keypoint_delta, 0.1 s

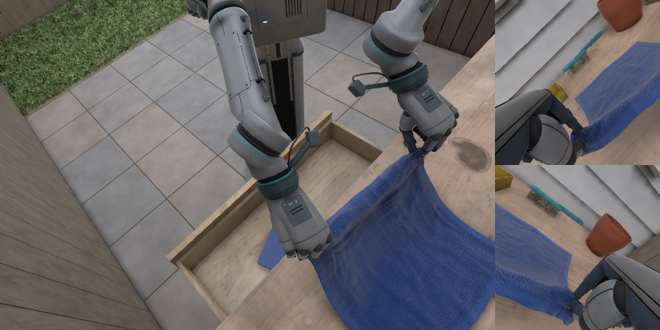R 24 525 173, 3 100 -8, 45 -9 -89, 0, tips 16 45 120, 16 60 122, 7 33 70, -8 29 64, -17 31 56. L 247 522 348, 6 100 -8, -55 9 83, 0, tips 16 -43 120, 19 -58 122, 7 -33 70, -8 -29 64, -17 -31 56. Camera 799, -14 82 56, 99 17 0

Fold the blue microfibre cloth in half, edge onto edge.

R483451509504501492505499493t502517492i504478492m500500499r500500499l500500501 L479451513504499494510496487t501483492i501521492m500500500r500501499l500500501
